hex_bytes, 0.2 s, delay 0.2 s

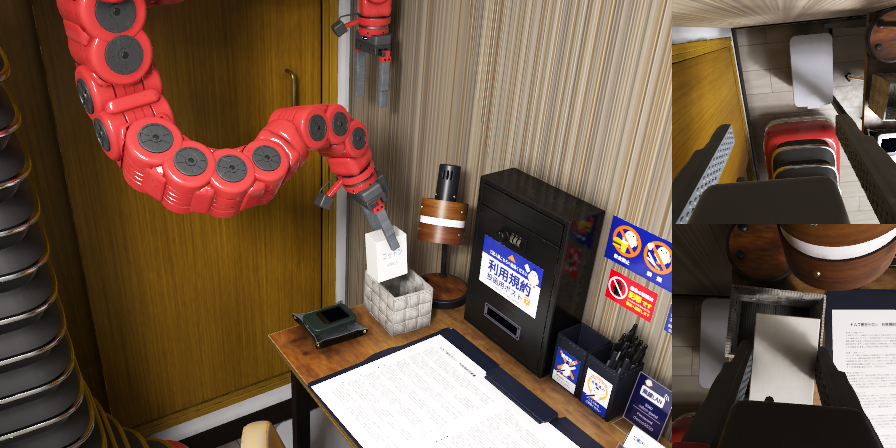R 102 615 1126, 39 91 14, 44 -5 -90, 45. L 81 425 1430, 0 100 0, 50 0 -87, 80. Camera 810, 0 46 89, 100 -1 0

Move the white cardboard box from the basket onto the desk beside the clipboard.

7449EE8E88287FE80977D7FF8067FF800800800000
